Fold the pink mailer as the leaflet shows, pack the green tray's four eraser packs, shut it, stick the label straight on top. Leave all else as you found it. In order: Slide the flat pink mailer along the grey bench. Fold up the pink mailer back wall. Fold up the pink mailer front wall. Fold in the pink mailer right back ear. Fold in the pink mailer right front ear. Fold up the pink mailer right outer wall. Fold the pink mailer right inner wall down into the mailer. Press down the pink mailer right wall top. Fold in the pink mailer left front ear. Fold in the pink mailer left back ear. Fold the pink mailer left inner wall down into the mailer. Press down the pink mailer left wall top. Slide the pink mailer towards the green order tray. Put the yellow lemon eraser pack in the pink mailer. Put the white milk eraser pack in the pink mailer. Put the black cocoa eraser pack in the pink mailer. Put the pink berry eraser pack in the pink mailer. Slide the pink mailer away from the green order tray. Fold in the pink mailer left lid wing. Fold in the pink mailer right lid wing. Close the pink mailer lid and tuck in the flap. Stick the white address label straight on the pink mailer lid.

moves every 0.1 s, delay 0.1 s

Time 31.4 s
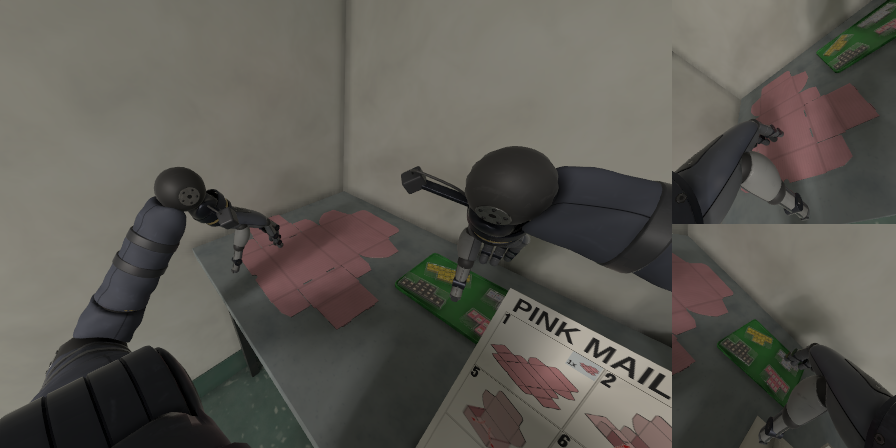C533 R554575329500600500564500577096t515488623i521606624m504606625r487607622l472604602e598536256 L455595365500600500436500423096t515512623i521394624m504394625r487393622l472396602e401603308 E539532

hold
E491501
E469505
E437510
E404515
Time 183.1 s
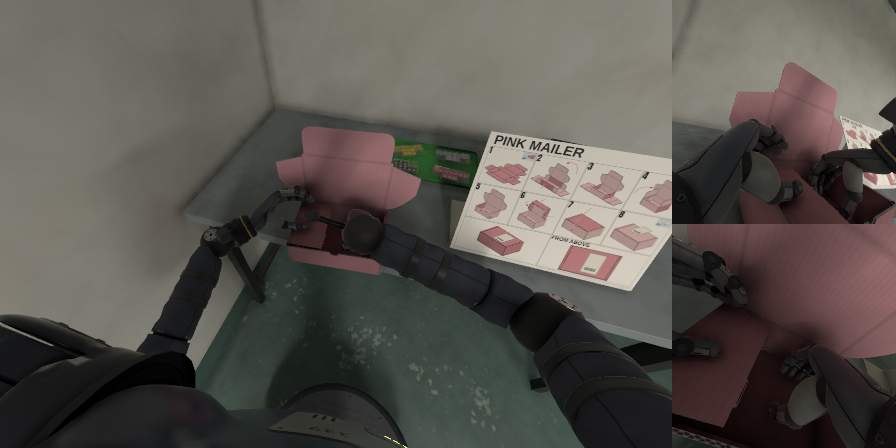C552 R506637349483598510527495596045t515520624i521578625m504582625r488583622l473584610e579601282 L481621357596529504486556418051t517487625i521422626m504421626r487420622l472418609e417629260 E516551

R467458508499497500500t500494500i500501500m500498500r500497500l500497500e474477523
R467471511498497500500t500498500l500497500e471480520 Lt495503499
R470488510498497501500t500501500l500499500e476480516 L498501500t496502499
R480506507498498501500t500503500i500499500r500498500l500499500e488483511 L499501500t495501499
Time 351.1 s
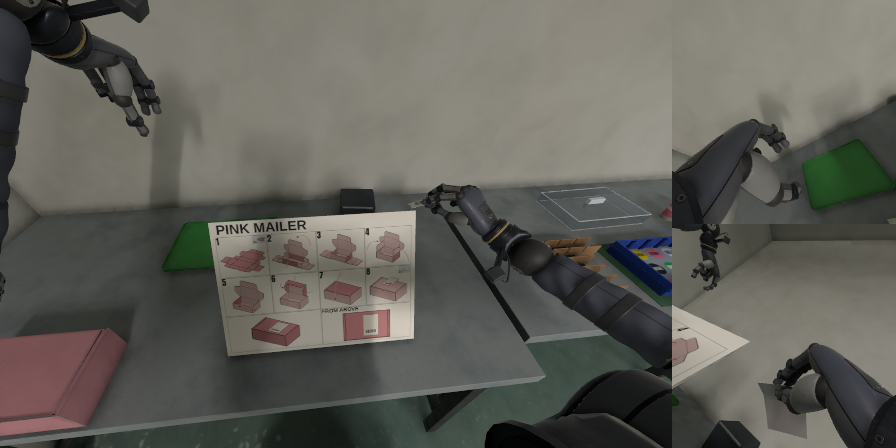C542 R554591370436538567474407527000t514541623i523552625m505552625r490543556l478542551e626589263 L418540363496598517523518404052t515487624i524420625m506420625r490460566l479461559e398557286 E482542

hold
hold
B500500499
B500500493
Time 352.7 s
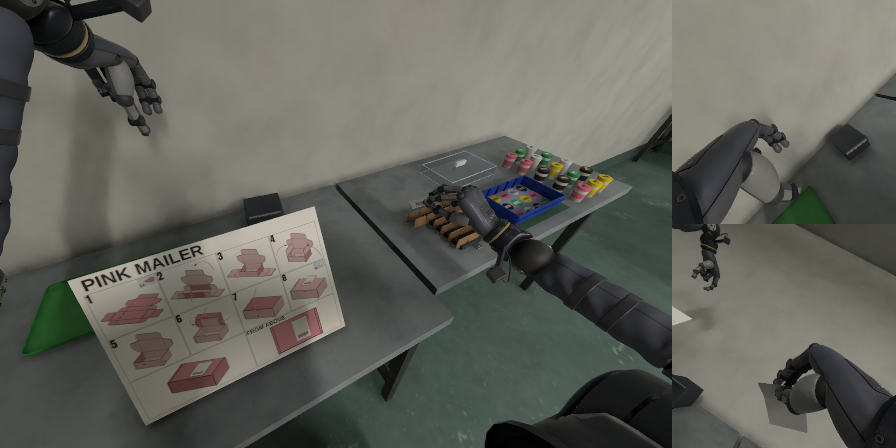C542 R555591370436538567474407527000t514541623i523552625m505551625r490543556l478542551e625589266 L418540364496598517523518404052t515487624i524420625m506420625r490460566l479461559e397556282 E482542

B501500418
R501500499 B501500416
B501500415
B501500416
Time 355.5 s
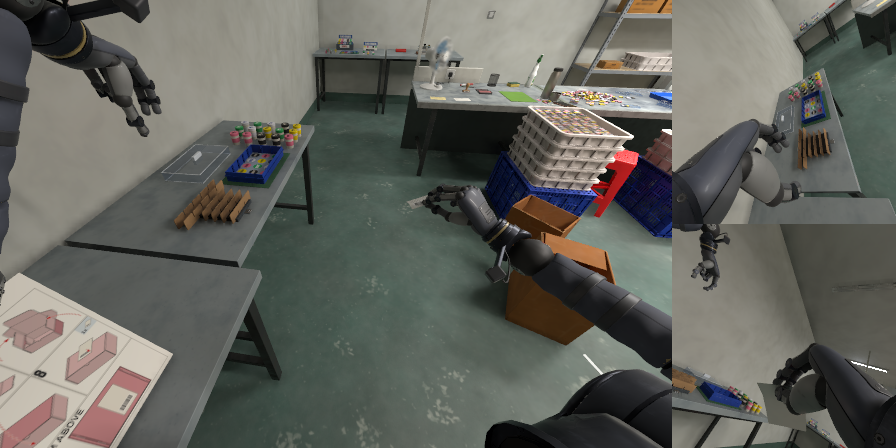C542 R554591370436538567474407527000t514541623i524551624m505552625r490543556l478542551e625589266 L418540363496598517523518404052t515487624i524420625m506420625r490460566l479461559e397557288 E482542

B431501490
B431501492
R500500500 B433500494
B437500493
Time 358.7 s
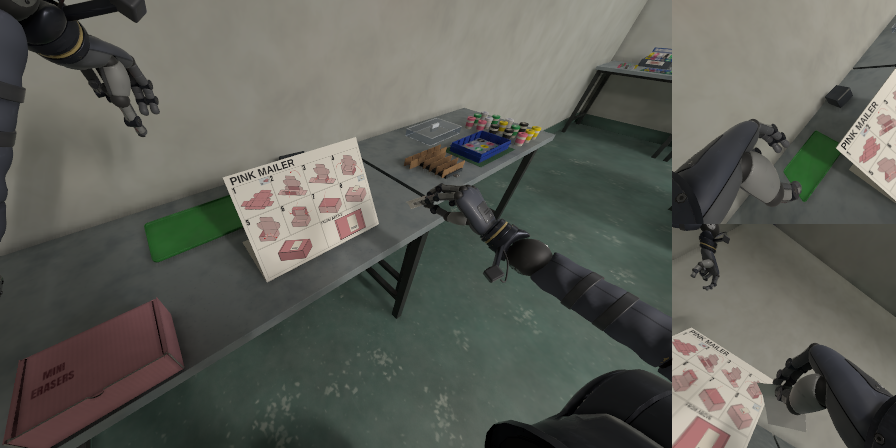C542 R553591370436538567474407527000t514541623i524551624m505552625r490543556l478542551e627590260 L417540363496598517523518404052t515487624i524420625m506420625r490460566l479461559e400557288 E482542

R501500499 B495500562
B495500555
L501500500 B496500548
B497500541
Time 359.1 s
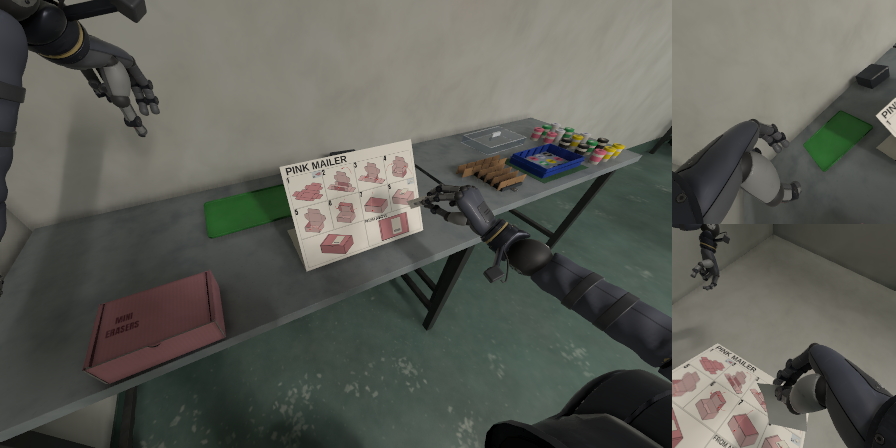C542 R554591370436538567474407527000t514541623i523551625m505551625r490543556l478542551e626590263 L417540363496598517523518404052t515487624i524420625m506420625r490460566l479461559e398557285 E482542

R501500500 L501500501 B497500533
B498500524
B499500515
R502500499 L502499501
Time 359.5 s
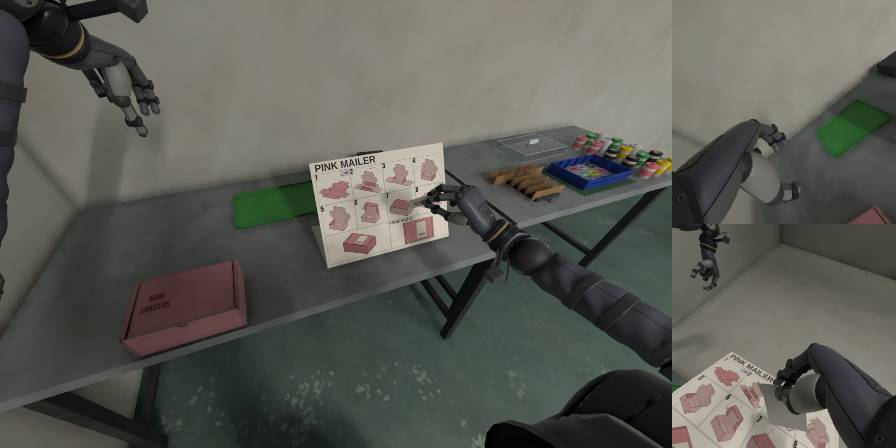C542 R554591370436538567474407527000t514541623i523551625m505551625r490543556l478542551e626590262 L417540363496598517523518404052t515487624i524420625m506420625r490460566l479461559e399557286 E482542

L502500501
hold
hold
hold
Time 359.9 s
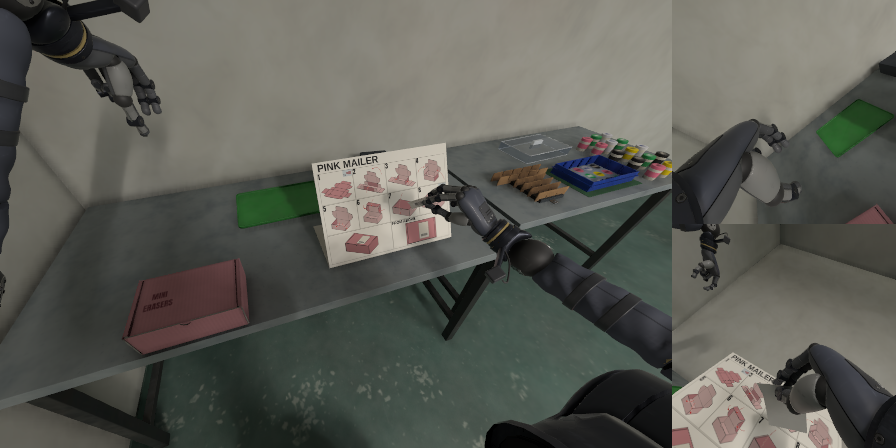C542 R554591370436538567474407527000t514541623i523551625m505551625r490543556l478542551e626589262 L418540363496598517523518404052t515487624i524420625m506420625r490460566l479461559e398557285 E482542

hold
E507500
E529503
E561507
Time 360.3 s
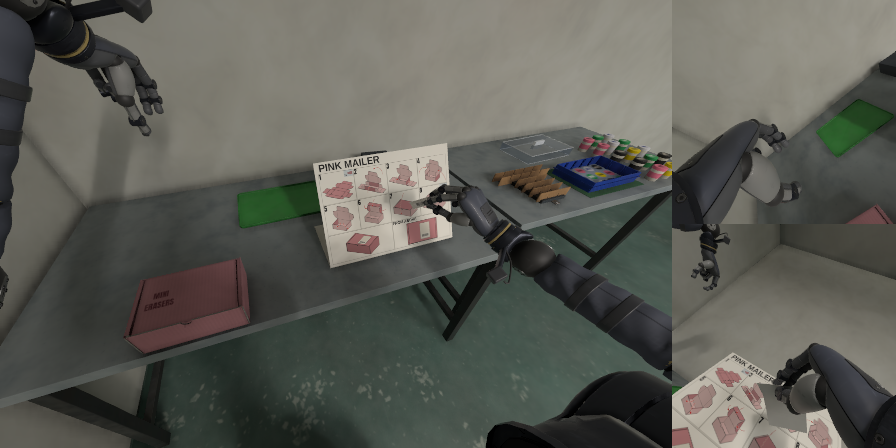C542 R556591369437538568474407528000t514541623i523551625m505551625r490543556l478542551e626589260 L420540364497598517522518404052t515487624i524420625m506420625r490460566l479461559e399557287 E483542

E592511
E610513
E610513
E591511
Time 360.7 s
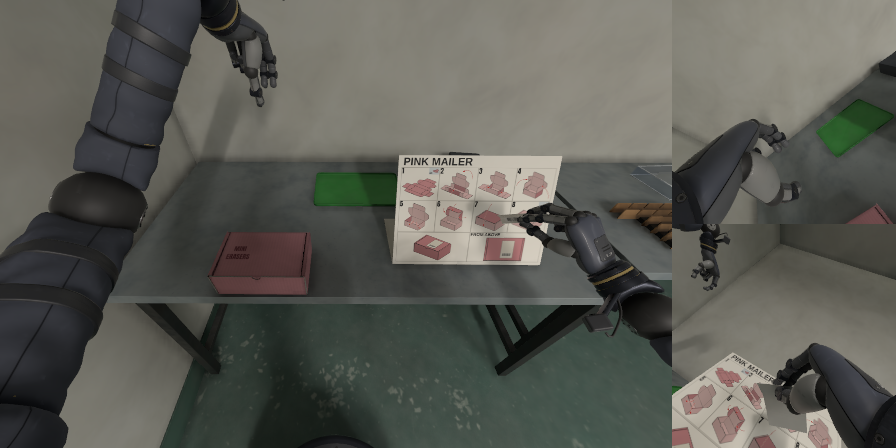C544 R596591345461538584484407534000t514541623i523551625m505551625r490543556l478542551e630589220 L465539383502598518491518402052t515487624i524420625m506420625r490460566l479461559e422556315 E501544

E558507
hold
hold
hold
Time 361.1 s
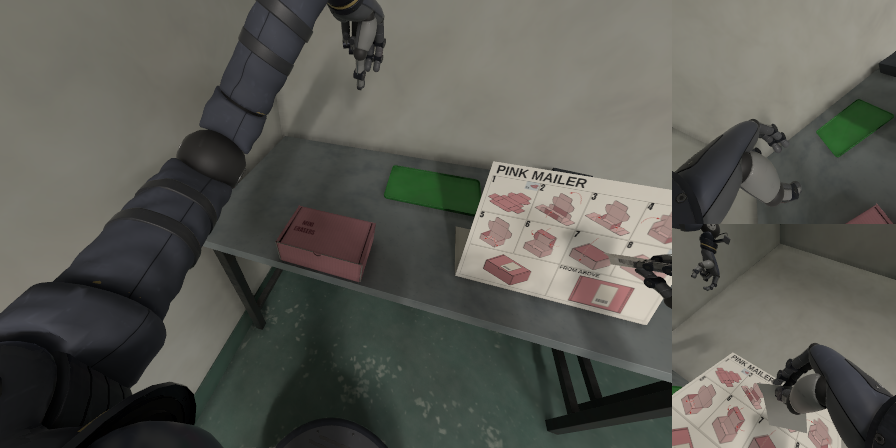C547 R628590309489538592496407537000t514541623i523551625m505551625r490543556l478542551e620588180 L515538386507598516461518410052t515487624i524420625m506420625r490460566l479461559e453555335 E519546

Ri497489495
hold
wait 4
R481501506498499502500 L493513498499508501500t500497500i500502500m500501500
R462502513496497505500 L486526497499515502500t500492500i499504500m500503500r500499498l500500499
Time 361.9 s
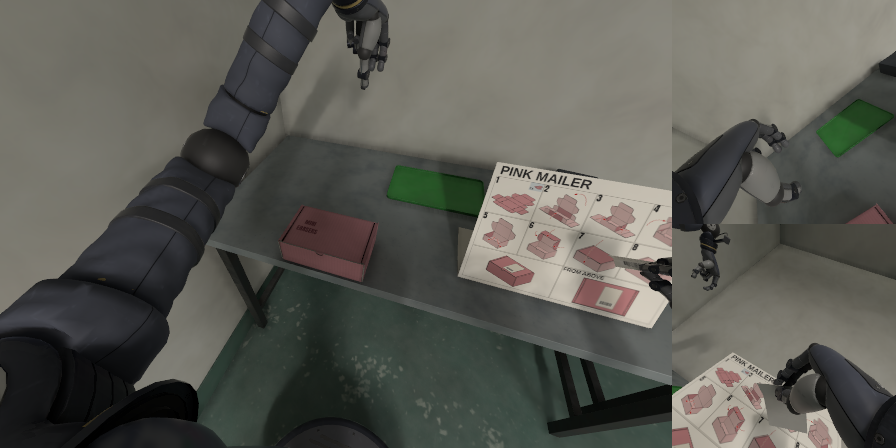C547 R628590309490538592496408538000t514541623i522551625m505551625r490543556l478542551e620588179 L516539386508598516459518411052t515487624i524420625m506420625r490460566l479461559e453555336 E519546

R452502517496497506500 L481533498499518502500t500497500i500502500m500501500r499500500l500500501
R452502517496497506500 L480532498498518501500t500492499i499505500m500505500r500500498l500500499
R454502515496497506500 L482532497498518501500t500502500i500501500m500501500r500500501l500500501
R456502515496497506500 L484531496498518502500t500501500i500499500m501500500
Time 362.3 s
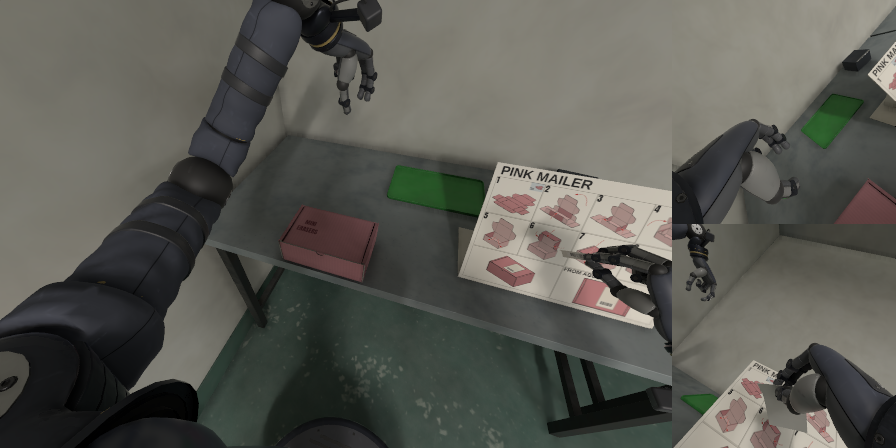C547 R608591316482542589502410543000t514541623i522551625m505551625r490543556l478542551e618595183 L508552384509599512437515424041t515480624i523424625m506423625r490460565l478461559e444566335 E519546

R455503515496497506500 L483532496498518502500i500499500m501500500
R455503515496497506500 L482532498498518502500m500499500
R454502516495497506500 L482533498498518502500t500495500i500503500m500502500l501500499
R454502516495497506500 L482532497498518502500t500498500m500503500l501500500
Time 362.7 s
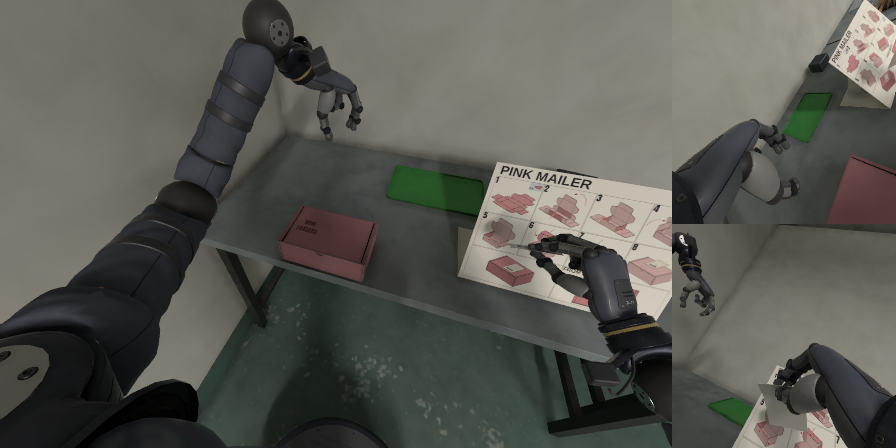C547 R588593322474546585509413549000t514541623i522551625m505551625r490543556l478542551e613606192 L501566383508599507418511444044t515482624i523423625m506423625r490460566l478461560e435576332 E519546

R455503515496496506500 L483533496498517502500t500494499
R455503515496496506500 L483532496498517502500t499500500i500502500m500502500
R455502515496497505500 L482533497498518502500t500496500
R455503516496497505500 L482533497499518502500t500501500i500502500m500502500
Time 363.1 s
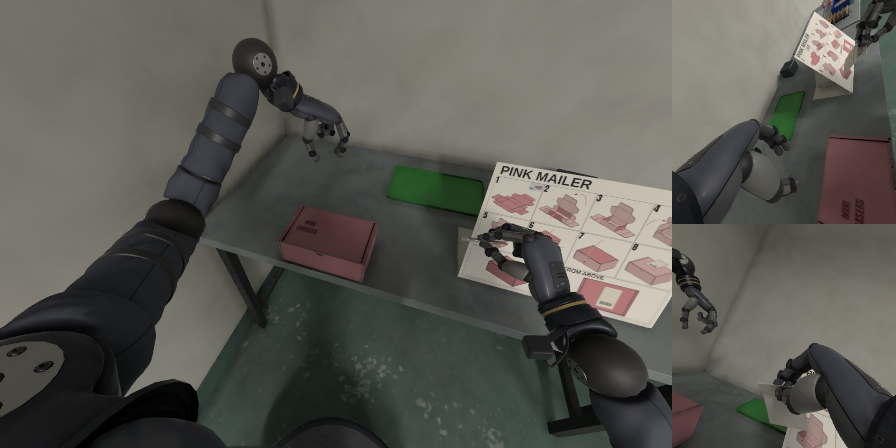C547 R568594329466548581513418555000t514541623i522551625m505551625r490543556l478542551e604619204 L493580381507600503406507467037t515478624i523426625m507426625r490460566l479461560e428583328 E519546

R455503516496497506500 L482533497499518502500t500496500i500502500m500502500
R455503515496497506500 L482533497498518502500t500501500m500502500
R455503515496497506500 L482534496498518502500t500496500
R455503516496497506500 L482534496498518502500t500501500i500501500m500502500
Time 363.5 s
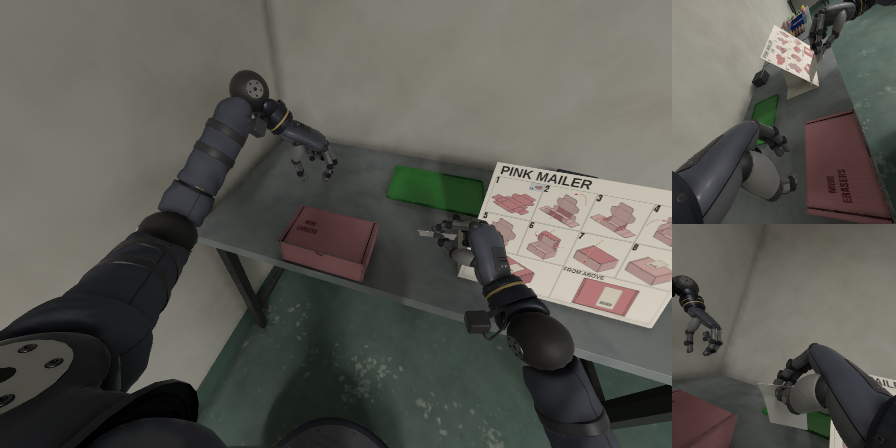C547 R548595336458550576518422561000t514541623i522551625m505551625r490543556l478542551e590629217 L485595379504600499400504493033t515476624i523429625m506428625r490460566l479461560e424588325 E519546

R455502516496497506500 L483532497499517502500t500496500i500501500
R455503515496497506500e464507524 L485528497499514502500t500501500
R455503515496497505500e472503524 L492515498499508501500t500501500
R455503515496497505500e471501523 L499503499
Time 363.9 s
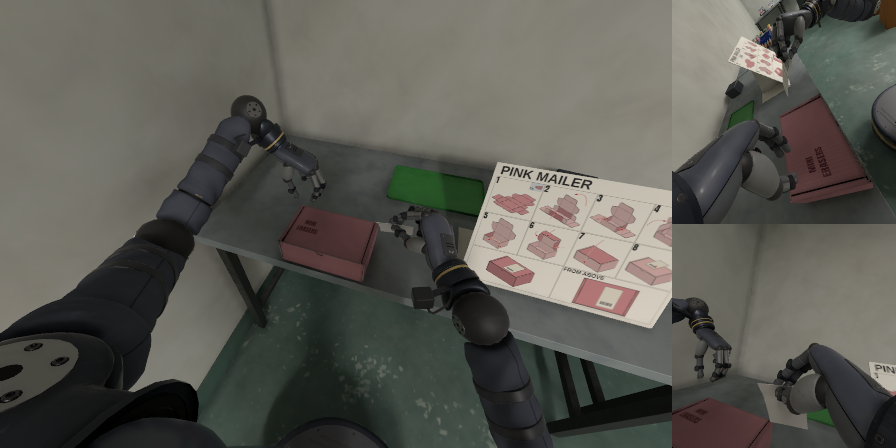C547 R528597342451550571522428566000t514541623i522551625m505551625r490543556l478542551e573634228 L478608378501600496401502516030t515475624i523430625m506430625r490460566l479461560e422590323 E519546

R455502515496497506500e465501521
R458503514496497506500e464500517
R474501509e477499510
R491500503e492499503
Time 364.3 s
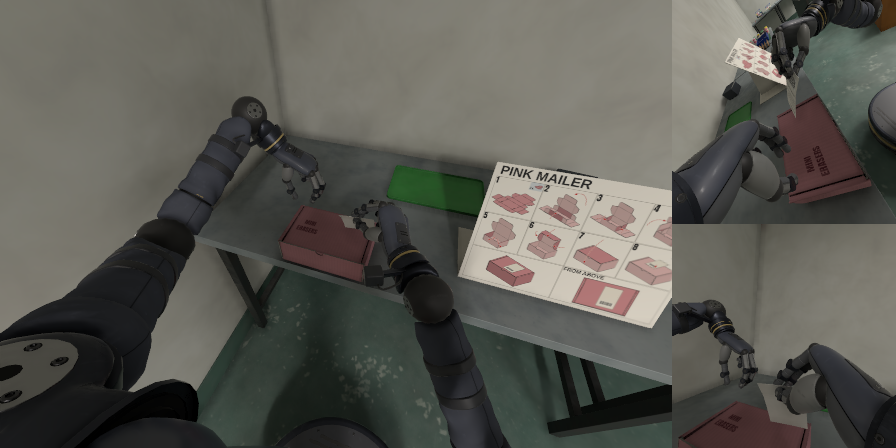C547 R509598348444550566524434571000t514541623i522551625m505551625r490543556l478542551e559634237 L479608378501600496401502516032t515476624i523430625m506430625r490460566l479461560e422590323 E519546

hold
hold
hold
L499500500
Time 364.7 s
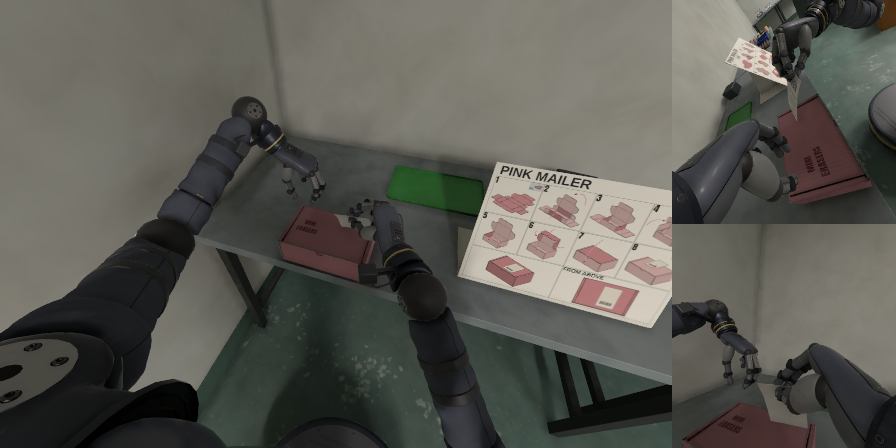C547 R509598349444550566524434571000t514541623i522551625m505551625r490543556l478542551e556634238 L479608378501600496401502516032t515476624i523430625m506430625r490460566l479461560e422590323 E519546

R500500500 L499500500
hold
hold
L499500500
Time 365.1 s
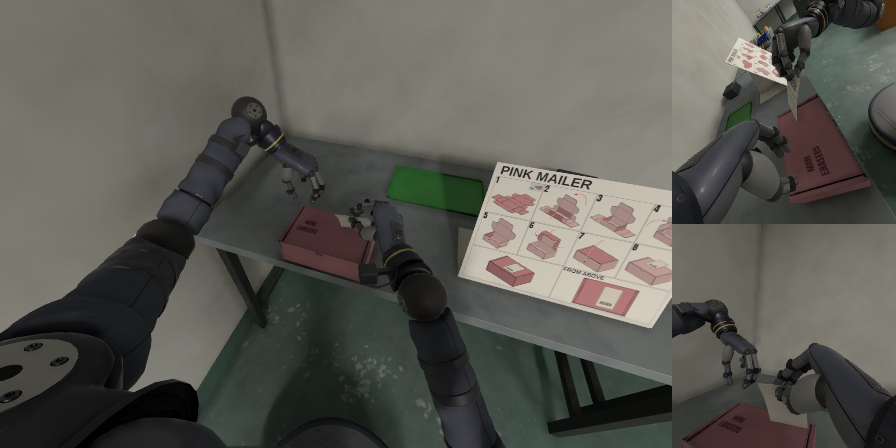C547 R509598349444550566524434571000t514541623i522551625m505551625r490543556l478542551e557634238 L478608378501600496401502516032t515476624i523430625m506430625r490460566l479461560e422590323 E519546

hold
hold
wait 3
L501499500
L502499499
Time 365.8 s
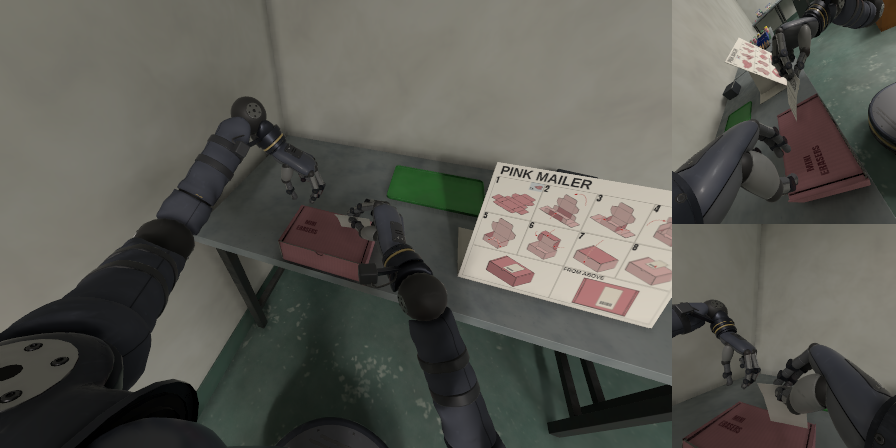C547 R509598349444550566524434571000t514541623i522551625m505551625r490543556l478542551e557634238 L478608378501600496401502516032t515476624i523430625m506430625r490460566l479461560e422590323 E519546

hold
hold
hold
Re510499503
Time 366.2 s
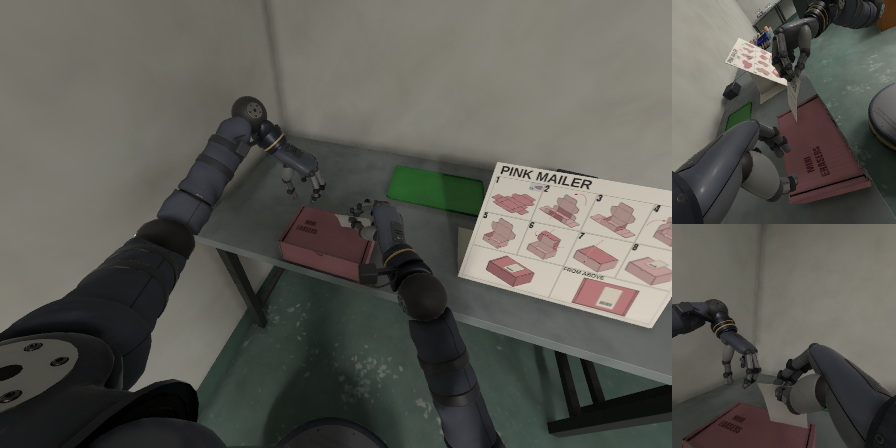C547 R509598349444550566524434571000t514541623i522551625m505551625r490543556l478542551e557634238 L479607378501600496401502516032t515476624i523430625m506430625r490460566l479461560e422590323 E519546

Re526495509
Re537492513 L500500500
Re539488516
Re539485517
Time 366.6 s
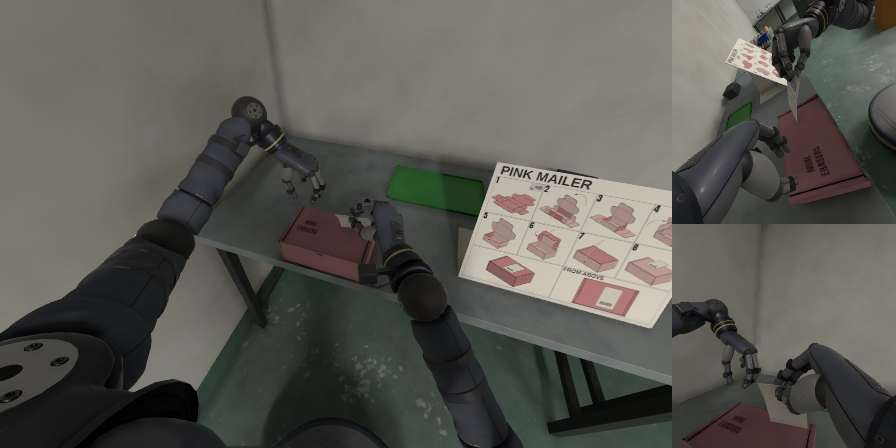C547 R509598349444550566524434571000t514541623i522551625m505551625r490543556l478542551e566632241 L479607378501600496401502516032t515476624i523430625m506430625r490460566l479461560e422590323 E519546

Re538482518
Re536479519 L500500500
Rt501516494e534476520
R500500500e533473521
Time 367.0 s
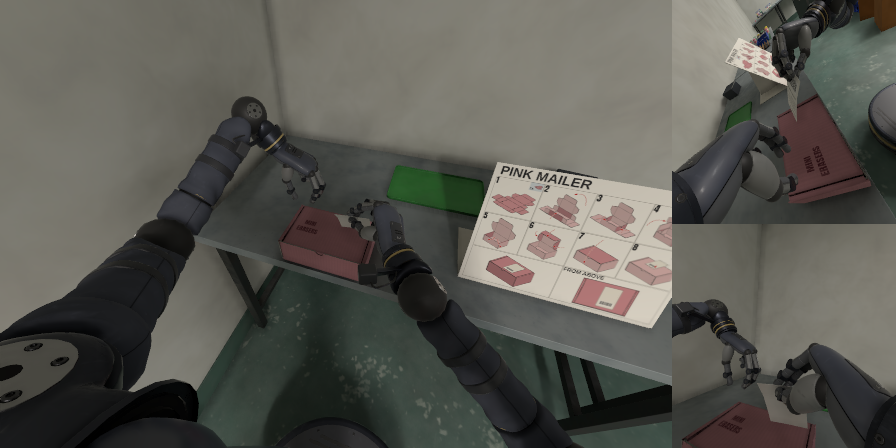C547 R509598349444550566524434571000t514541623i522551625m505551625r490543556l478542551e582625249 L479608378501600496401502516032t515476624i523430625m506430625r490460566l479461560e422590323 E519546

Re531471522
Re528468522
Re525465523
Re522463523
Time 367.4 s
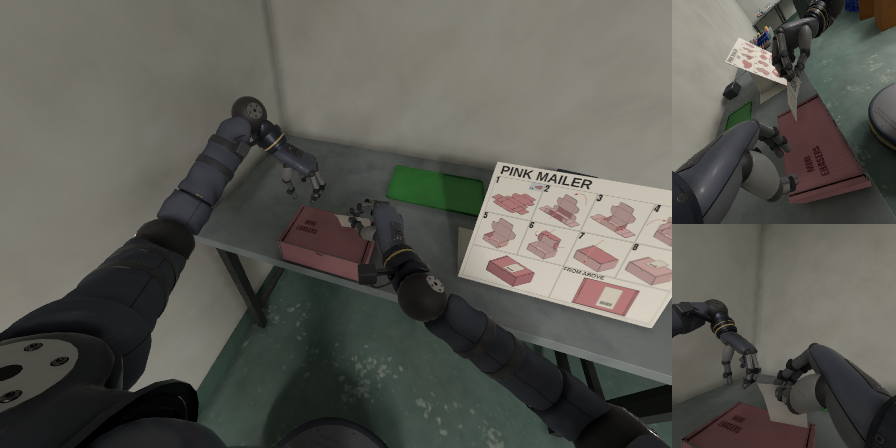C547 R509598349444550566524433571000t513541623i522551625m505551625r490543556l478542551e595613257 L479608378501600496401502516032t515476624i523430625m506430625r490460566l479461560e422590323 E519546

Re519462522
R500500500499500500500e512472516
Re505487507
hold
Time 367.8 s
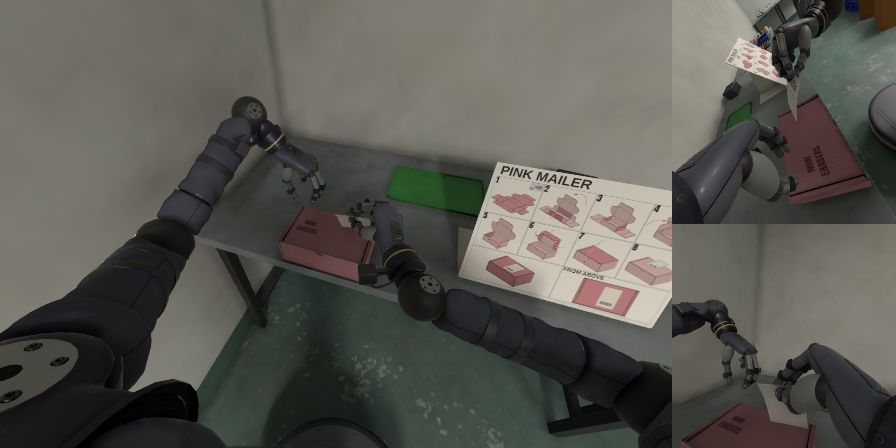C547 R509598349444550566524433571000t513541623i522551625m505551625r490543556l478542551e603599266 L479608378501600496401502516032t515476624i523430625m506430625r490460566l479461560e422590323 E519546

hold
hold
R488508503507501498500
R476517506515503497500e470529500
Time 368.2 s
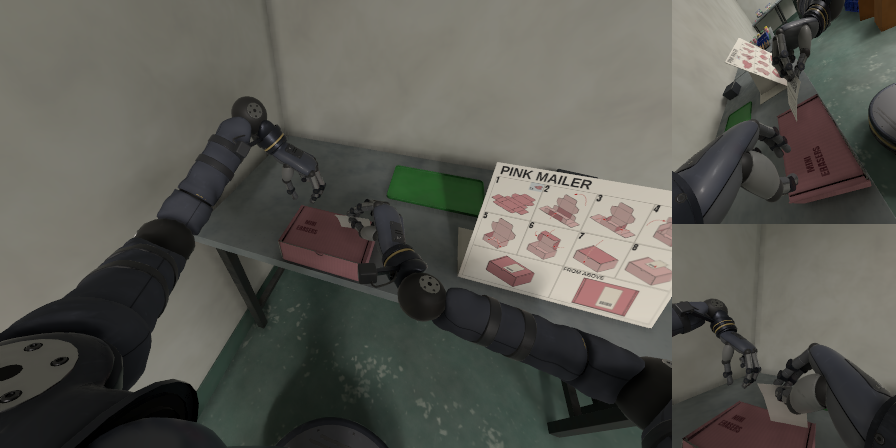C547 R509598349444550566524434571000t513541623i522551625m505551625r490543556l478542551e603598266 L479608378501600496401502516032t515476624i523430625m506430625r490460566l479461560e422590323 E519546

R470524507518504496500
R472525507517503496500
R483529506514503496500e473521496
R495531504512502497500e483513496
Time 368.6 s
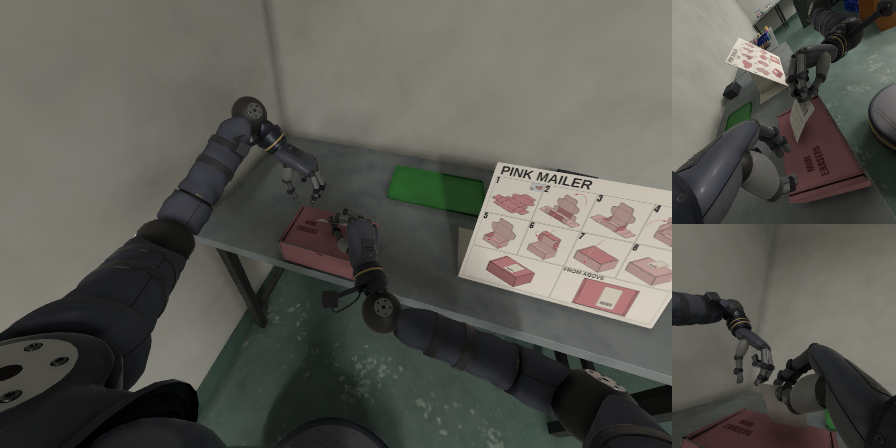C547 R497608353450535579523417551000t513541623i522551625m505551625r490543556l478542551e589610266 L479608378501600496401502516032t515476624i523430625m506430625r490460566l479461560e423590323 E519546

R501528502508501498500
R502523500505501499500
R501518499
R499515498501500500500
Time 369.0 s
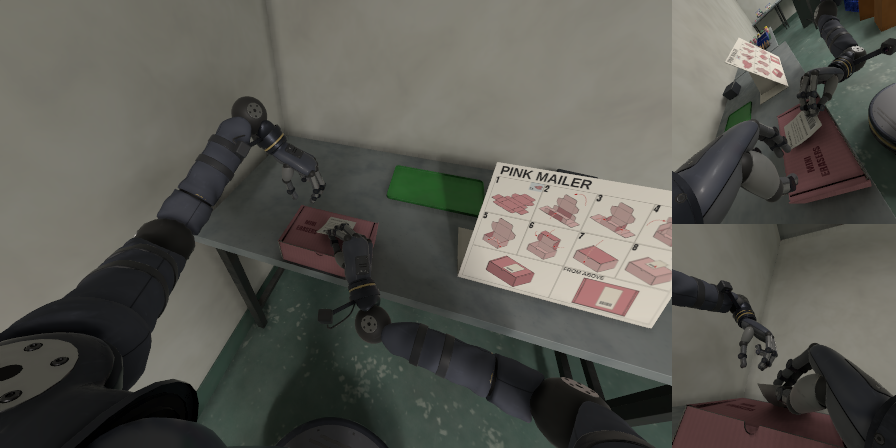C547 R497618354453528584521412542000t513541623i522551625m505551625r490543556l478542551e583615264 L479608378501600496401502516032t515476624i523430625m506430625r490460566l479461560e422590323 E519546

R499509498
hold
hold
hold
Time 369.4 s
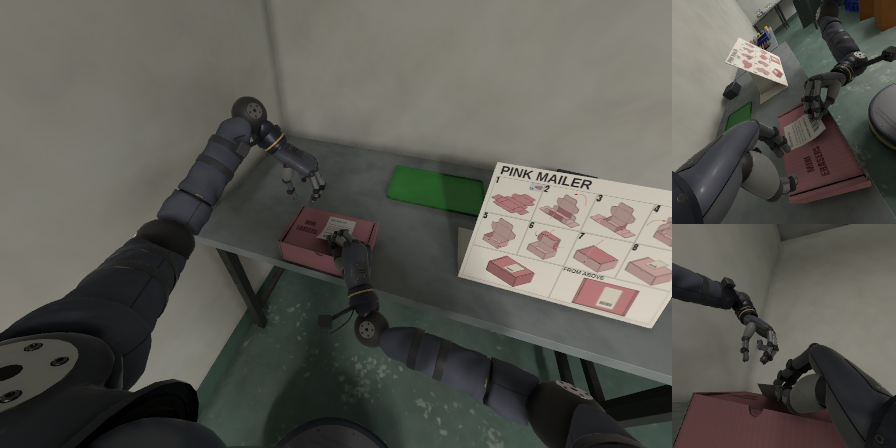C547 R497622353453527584521411541000t513541623i522551625m505551625r490543556l478542551e582616263 L479608378501600496401502516032t515476624i523430625m506430625r490460566l479461560e422590323 E519546

hold
hold
hold
L517506491500504501500
L533512483500507501500
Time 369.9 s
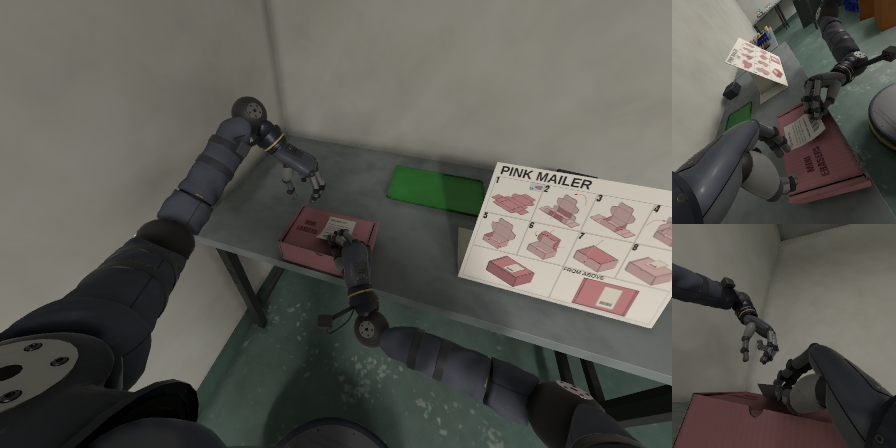C547 R497622353453527584521411541000t513541623i522551625m505551625r490543556l478542551e582616263 L479608378501600496401502516032t515476624i523430625m506430625r490460566l479461560e422590323 E519546

L542515479499508501500
L542515479499508501500i500499500
L536518481500508501500t500496500i500502500m500502500r500500499l500500499
L526521485500506500500t500501500i500499500m500499500r500500501l499500500
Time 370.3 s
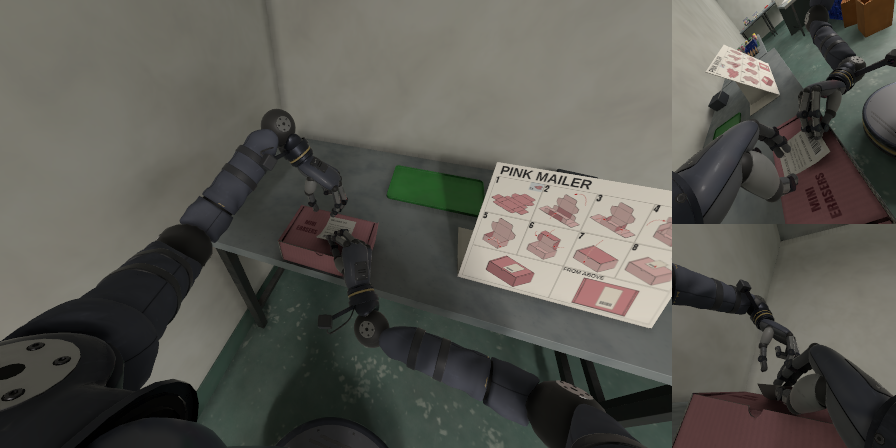C547 R497622353453527584521411541000t513541623i522551625m505551625r490543556l478542551e582616263 L494613370499600495404500527032t515476624i523429625m506430625r490460566l479461560e430595323 E519546

L512522493500503500500t500496500i500502500m500501500r500500499l500500499
L501520500500502500500t500502500i501500500m500499500r500500501l500500501
L497516501
L499513500
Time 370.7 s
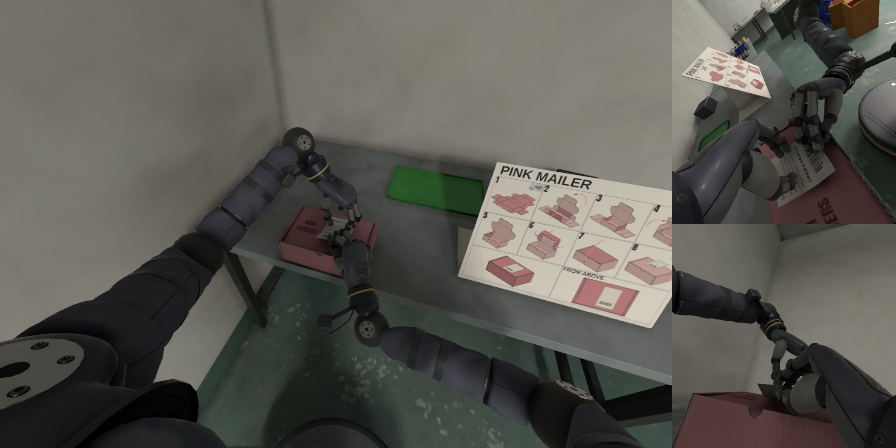C547 R497622353453527584521411541000t513541623i522551625m505551625r490543556l478542551e582616263 L501622366498600496406500533029t515474624i524430625m506430625r490460566l479461559e434598322 E519546

L500511500
Rt503517493m500493496 L500511500i499499500
Li499499501
Rt502514495i499492497m500496498
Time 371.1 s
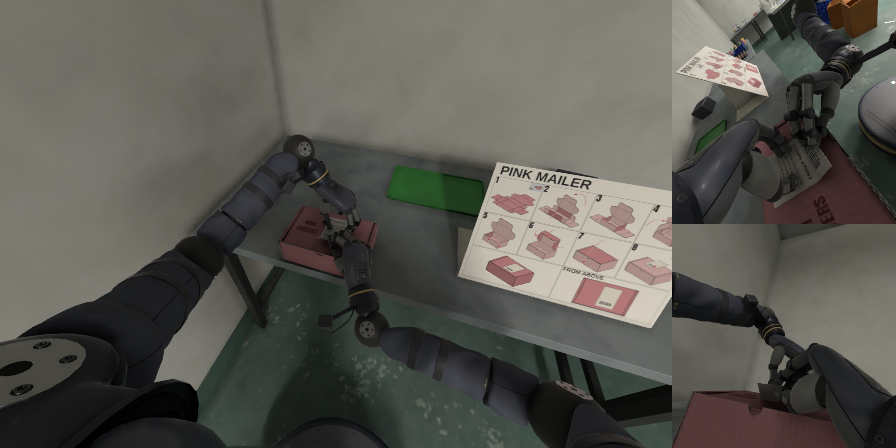C547 R497623354453528584521411541000t513539624i522551625m505549624r490543556l478542551e582616264 L501626367499600496406500534031t515476624i524431625m507430624r490460566l479461560e434600321 E519546

R499497500t501505498i500497499m500499499 Lt500495499i500501500m500501500r500500499l500500499
R500496500t500499500i500501500m500501500 Lt500491498i499503499m500503499r500500497l500500497
R500495501t500498500i500502500m500503500 L499508500499499501500t500489498l501500497
R500496501t501502500i499501500m500501501 Lt500492499r500500497
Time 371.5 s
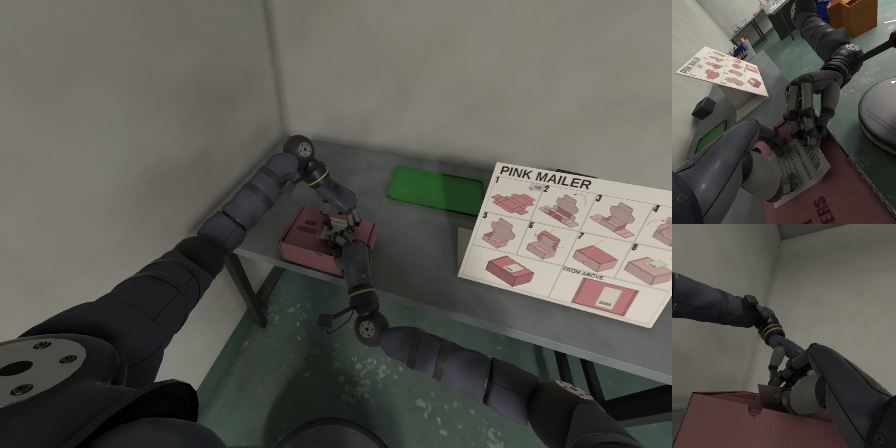C546 R497622354453527584521411541000t512537624i523551625m505549624r490543556l478542551e582616264 L501626367499600496406500534029t515475623i524431625m507431624r490460565l478461559e434600321 E519546

R500497501t502501499i500502500m500502500 L498507501t500497500m500502501r500500497l501499497
R500497501t502500499i500504500m500504500 Lt500501500m500501501
R501497501t504492499i500512500m500513500r500498504l501498502 Lt500503501i500500501m500500502r500500497
R501498501t505499499i501506500m501507501r500499504l501498503 Lt500505501r500499498l500500498
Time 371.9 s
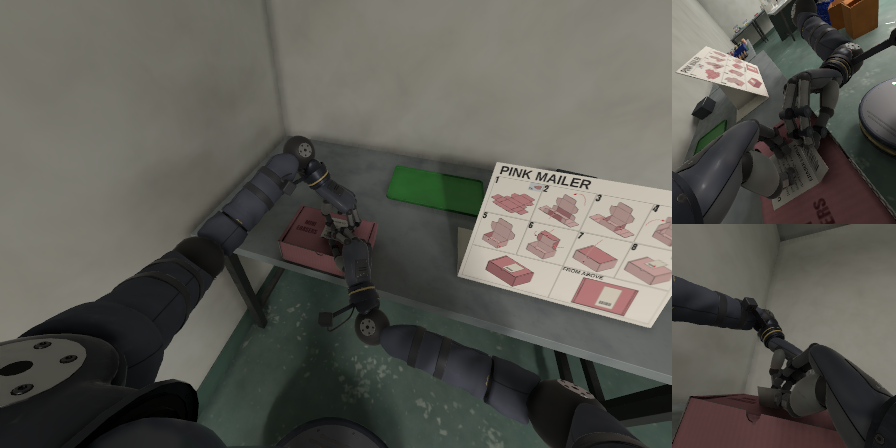C546 R497621354453527584521411541005t511533625i522553625m505552624r490543556l478542551e582616264 L501626367499600495406501533019t516467622i523433624m507433623r490460562l479460555e434600321 E519546

R500498501t505493499i501511501m501512501r501497505l501498506 Li501498501m500499502l500500499
R500498501t505497499i501505501m501505501r500499505 Lt499505501m500498501r499499501l500500501
R500498501t505492499i500510500m500510500r500499504l500500502 Ll500500502
R500499501499500500500t505496499i500504500m500504500r500501503l500500502 Lt499504501r500500503l500501503
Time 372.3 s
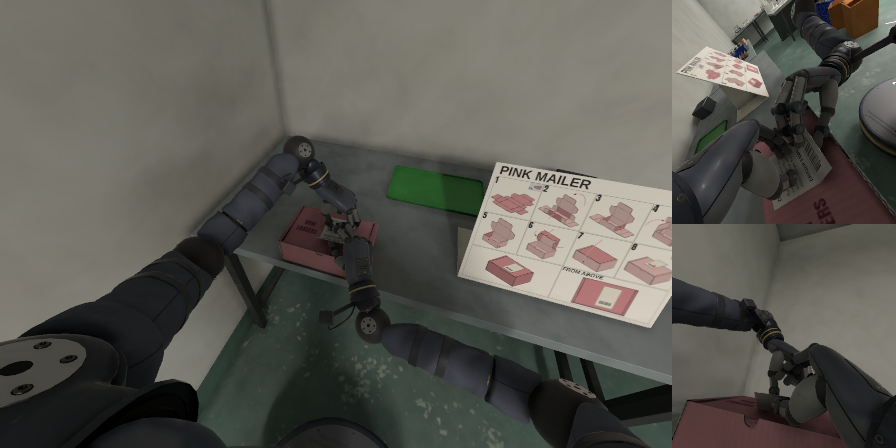C546 R498620354453527584521411540027t513523624i523565626m506565625r490540561l479539556e583615264 L501626367499600495406501533022t516470623i523433625m507433624r490459560l479460554e434600321 E519546

R499499500496500501500t505495500i500505500m500506500r500500502
R499499499493500503500t505497500i500503500r500500502 Lt499505501r500501502
R499500498491500503500i500503500r500500502l500500502 Ll500500501
R498500498491500503500i500502500m500502500 Li500498500r500500501
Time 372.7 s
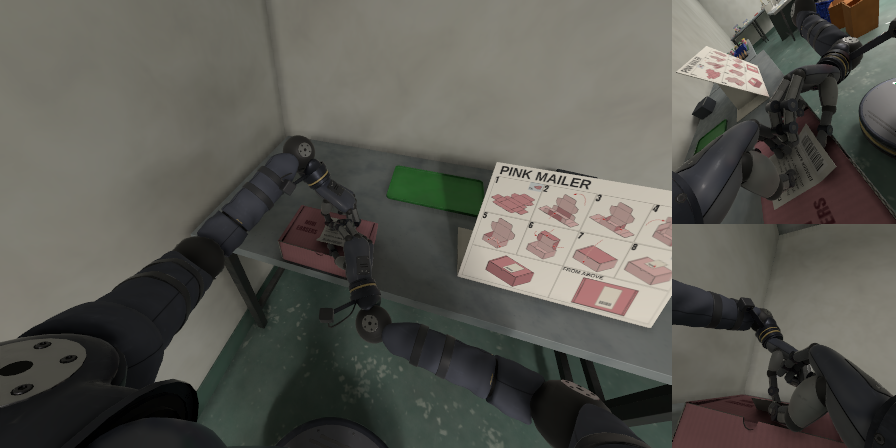C546 R498619354453530583523414545040t514516624i523571625m506572625r490540565l478539558e583616264 L501626367499600495406501533023t516471623i524433625m507433624r490459563l479461557e434600321 E519546

R498499498490499503500e503498500 Lm499498501r500500501l500500501
R498499497490499504500i500502500m500502500
R498499497491500504500t506502500l501500500 Li500498501r500500501
R497499496491500504500t505502501i500502500
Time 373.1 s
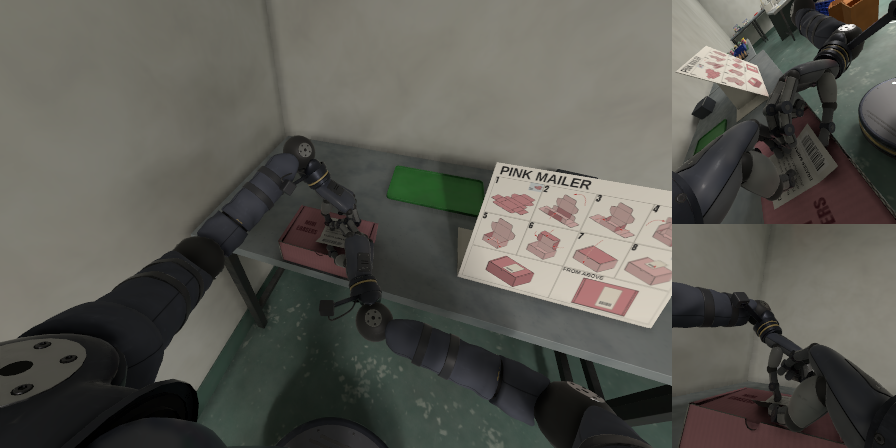C547 R498620354451539578527421556043t514516624i523573625m506574625r490540566l478539560e584615263 L501626366499600495406501533024t516471623i523432625m506432624r490460564l478461558e434600321 E519546

R500501499490500503500t498502501m500501500
R500502500491500502500t496502501 Ll501500501
R500501501495500501500
R500501501498500501500
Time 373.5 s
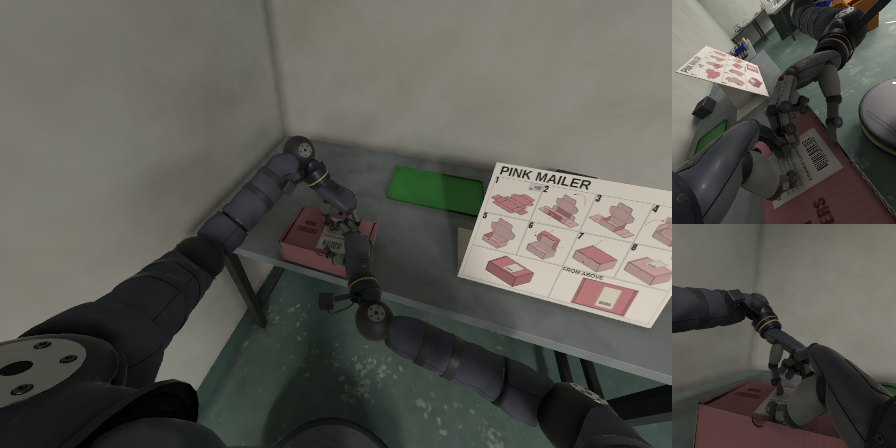C546 R497620352449546573530430565042t518518624i523575625m506575625r490540566l479539560e585615263 L501626367499600495406501533025t515472623i523432625m506432624r490460565l478461558e434600322 E519546

hold
hold
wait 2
R500502502
hold
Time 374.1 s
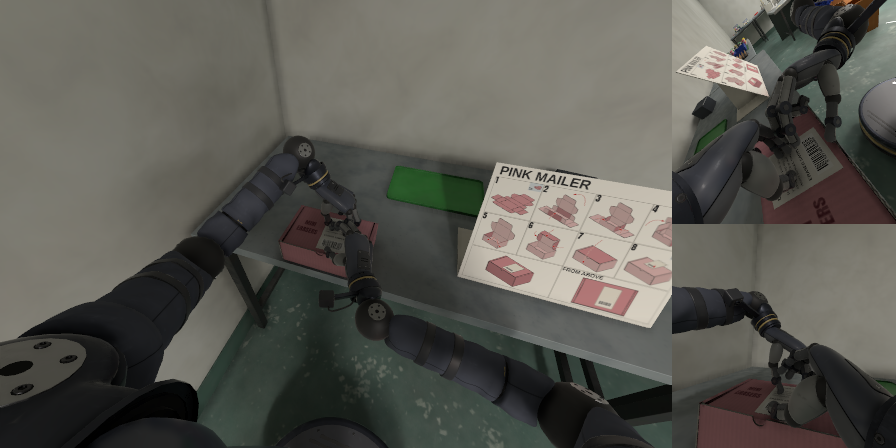C546 R497620352448547572531432567041t515519625i524575625m506575625r490540566l479539560e585615263 L501626367499600495406501533025t515472623i523432625m506432624r490460565l479461559e434600322 E519546

hold
hold
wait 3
R498500500496504495500t500499500i500501500m500501500e497496508
R496499498491508489500t500498500i500502500m500502500
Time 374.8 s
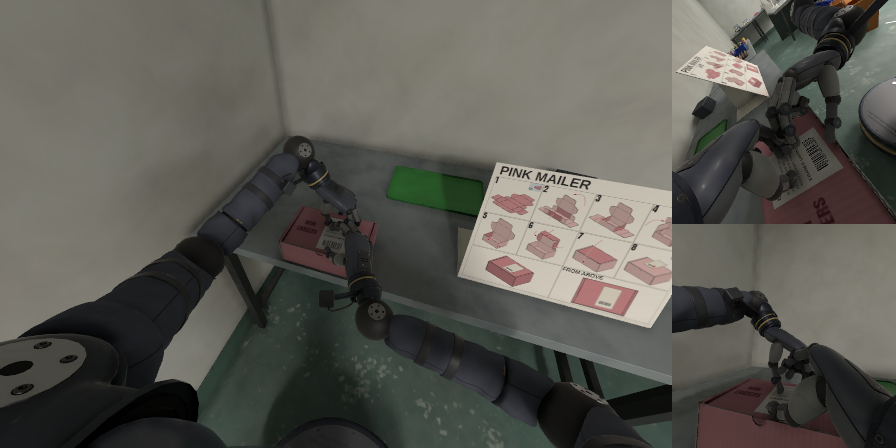C546 R497620353449548572531432567041t515519625i523575625m506575625r490540566l479539560e585615263 L501626367499600495406501533025t515472623i523432625m506432624r490460565l479461559e434600322 E519546

R495498496489509487500 L498507501
R495499496489509487500t500497500i500502500m500502500
R495500497489509487500 L498506501
R494499497489509487500t500497500i500502500m500502500e477494516
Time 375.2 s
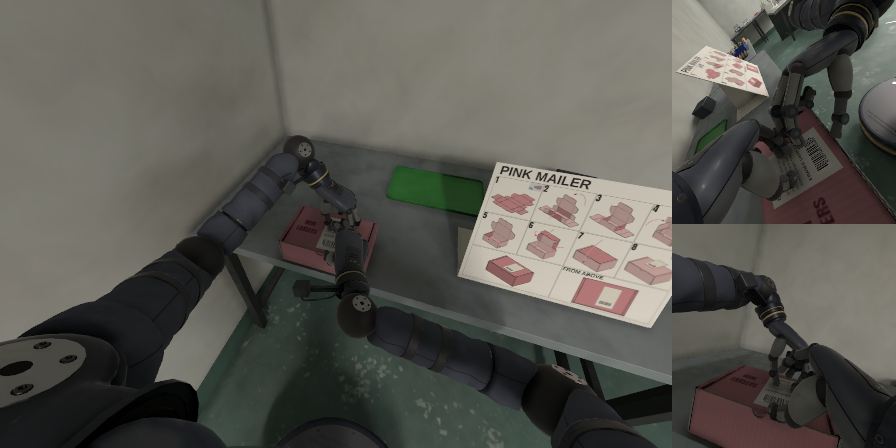C546 R496620350469566568528438573046t515516625i524577625m506578625r490540566l479539560e580613269 L501626367499600495406501533025t515472623i523432625m506432624r490460565l479461559e434600322 E519546

R495499497489510487500e475493516
R495500497489510487500t500498500i500502500m500502500e474492516 L499505501
R495501498489509488500e476485520
R495502500489509488500t500497500i500503500m500503500e476482520
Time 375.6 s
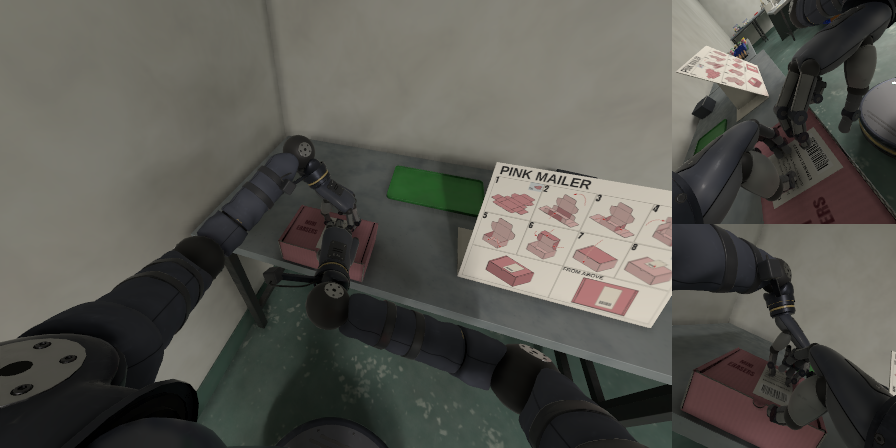C546 R495620348490579561527444578050t515514625i524579625m506579625r490540566l479539560e569610275 L501626367499600495406500533026t515472623i523432625m506432624r490460565l479461559e434600322 E519546

R498508505488508489500m500502500e476486515 L499505502
R499515509487507491500t500497500i500503500m500503500e479488512
R502519511489505494500e485492508 L499504501
R502518510493503497500e490497503
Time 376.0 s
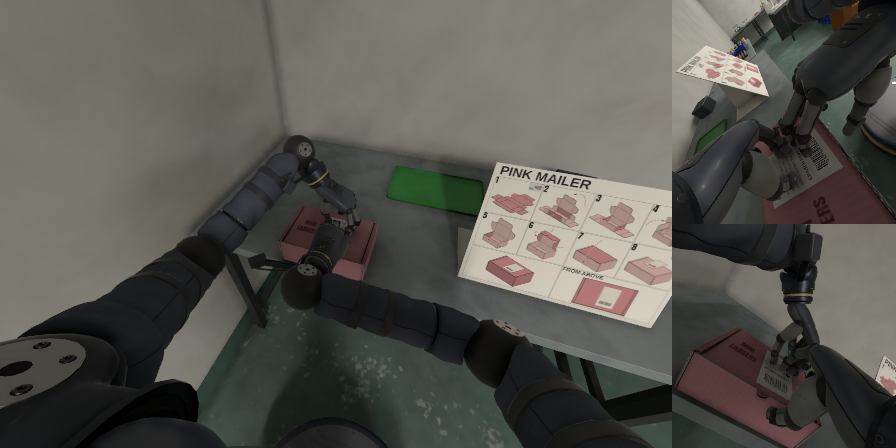C546 R494624349509588546529454584055t515511625i524582625m506582625r490540566l479539560e560604282 L501626367499600495406500533026t515473624i523432625m506431624r490460565l479461559e434600322 E519546

R502516506496502499500i500501500
R500513500497501500500 L499503502
R498510495 L501503506
R498509492 L502504511
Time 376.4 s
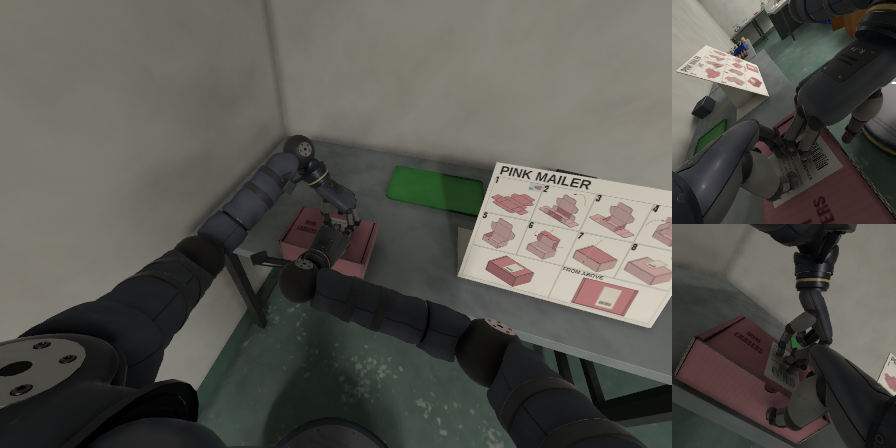C546 R495630351514591539530459586060t515510625i524584625m506586625r490540566l479539560e557604283 L501626367499600495406500533028t515474624i523431625m506431624r490460565l479461559e434600322 E519546

R497507492i500498500m500495500 L503505513
R497506491i500496500m500491500 L503507512
R497505490i500495500m500489500 L503507512
R497502491i500494500m500488500 L503505512m500499501
